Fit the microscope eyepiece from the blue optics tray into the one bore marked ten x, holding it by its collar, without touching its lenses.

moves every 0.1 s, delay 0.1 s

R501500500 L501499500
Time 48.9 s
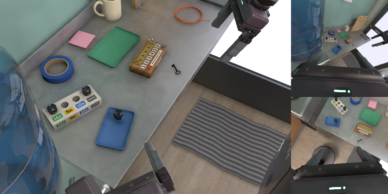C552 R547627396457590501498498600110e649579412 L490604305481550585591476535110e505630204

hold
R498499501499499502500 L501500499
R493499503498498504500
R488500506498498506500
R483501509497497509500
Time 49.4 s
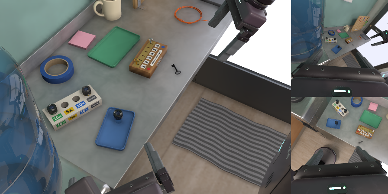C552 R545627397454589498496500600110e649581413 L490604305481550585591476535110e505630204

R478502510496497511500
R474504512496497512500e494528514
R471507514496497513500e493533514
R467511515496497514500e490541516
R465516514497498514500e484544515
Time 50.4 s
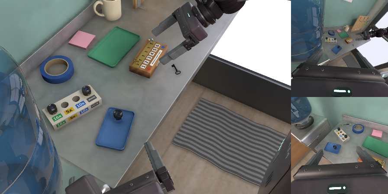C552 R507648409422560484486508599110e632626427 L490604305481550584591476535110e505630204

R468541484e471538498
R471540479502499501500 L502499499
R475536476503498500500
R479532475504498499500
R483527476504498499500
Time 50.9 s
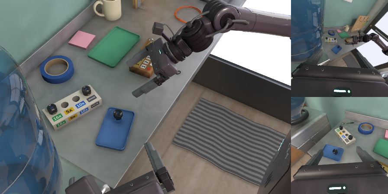C552 R492668399421560484483504599110e619642426 L490604305481550584591476535110e505630204

R488521479503498499500
R493515484502498499500
R496509489
hold
hold
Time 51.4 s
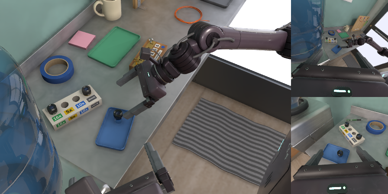C552 R486677390423562484480500598110e611650422 L490604305481550585591476535110e505630204

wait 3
R502499500
hold
R502499500
hold
hold
R499509499500500500465
R497519499500500500460
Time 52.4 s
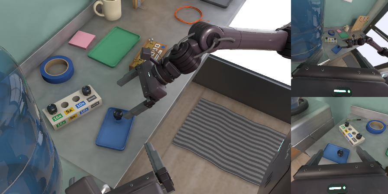C552 R486677391423561484480500598110e611651422 L490604305481550585591476535110e505630204

R495523498500500500460
R494523498501500501460
R494521498501500500460
R494516499500500500460
R496510498500500501463
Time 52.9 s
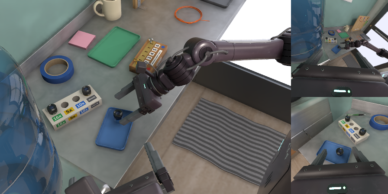C552 R483689390423562485480500598078e610655419 L490604305481550585591476535110e505630204

R498506499
R499503499500500500500
hold
R501499500
R501499500500500500460
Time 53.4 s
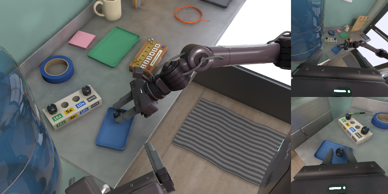C552 R481693389423562485480500598041e609656418 L490604305481550585591476535110e505630204

hold
R501499500
hold
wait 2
R500490501
R497481502500499500500
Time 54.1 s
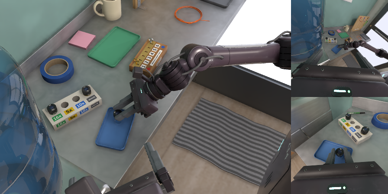C552 R481693389423562485480500598027e608656418 L490604305481550585591476535110e505630204

R489474506500497500500
R479471510499495500500
R470474514500493500500
R465480516500492500500
R463485517500492500500
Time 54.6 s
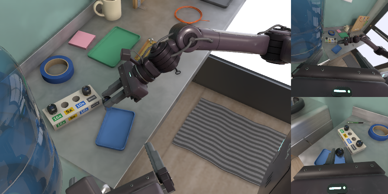C552 R472680394424562479473500596027e597652420 L490604305481550585591476535110e505630204

R464490518500492500500
R468495516500494500500
R473499514500496500500
R479504511
R485508508
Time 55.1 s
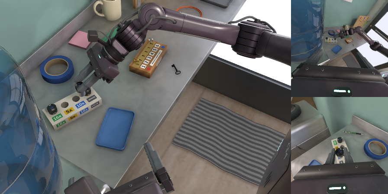C552 R452676403428562468461501592027e576644418 L490604305481550584591476535110e505630204

R493509505
R498507502
R501504500
R502501500500499500500
hold
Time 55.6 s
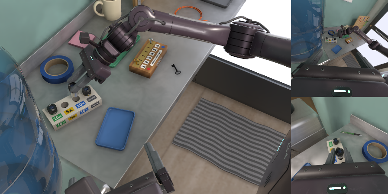C552 R447680405428562468460501592027e571643416 L490604305481550585591476535110e505630204

hold
hold
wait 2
R501500500
R501503500
R501504500
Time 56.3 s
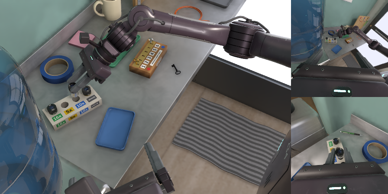C552 R447681405428562468460501591027e571643416 L490604305481550585591476535110e505630204

R501505500
R501505500
R502505500
R502504500
R501504500
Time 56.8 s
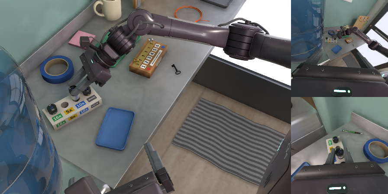C552 R447684405428562468460501591027e571644415 L490604305481550585591476535110e505630204

R501504500
R502504500
R502505500
R502505500
R501506499
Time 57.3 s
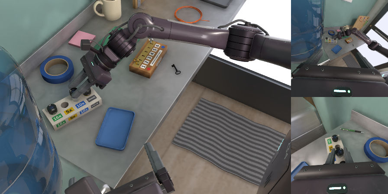C552 R447687405428562468460501592027e571645415 L490604305481550585591476535110e505630204

R501505500
R501504500
R501504499
R501505499
R501505499
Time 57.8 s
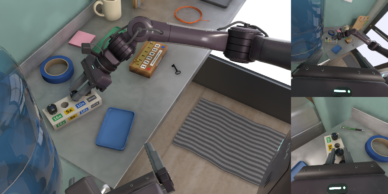C552 R447690405428562468460501592027e571645414 L490604305481550585591476535110e505630204

R501504500
hold
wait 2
R502501500500500500517
hold
hold
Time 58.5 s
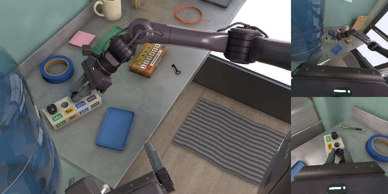C552 R447691405428562468460500591027e571646414 L490604305481550585591476535110e505630204

hold
hold
R501498500
R502494500
R504487501 L502499500
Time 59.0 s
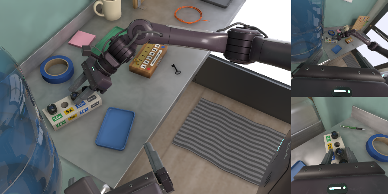C552 R447691405428562468460501591044e571646414 L490604305481550585591476535110e505630204

R508479503500500500540
R512471505500500500540
R515466507500500500540
R519465508500500500540e511494509
R521467508500500500540
